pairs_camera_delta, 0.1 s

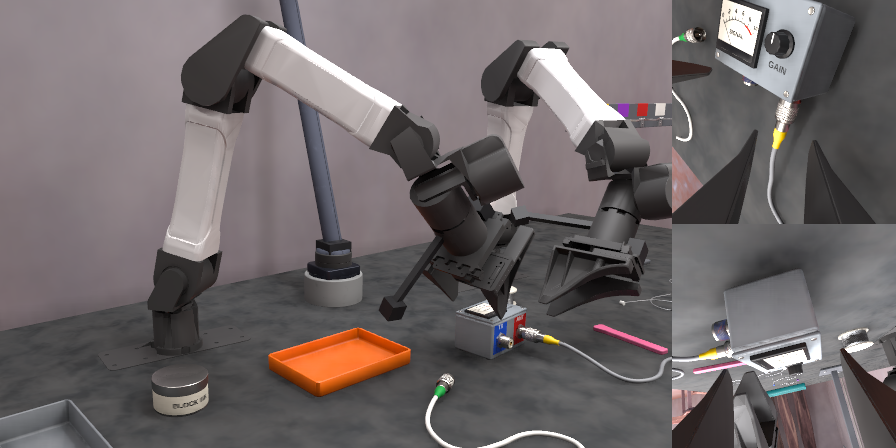R 185 104 839, 51 58 63, -66 -21 73, 75. L 293 107 864, -46 84 -29, 51 52 69, 36. Camera 1141, 0 -98 -20

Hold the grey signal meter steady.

R: position x=+4 y=+1 z=+5 rotation rx=-0.6 ry=-0.7 rz=-1.2
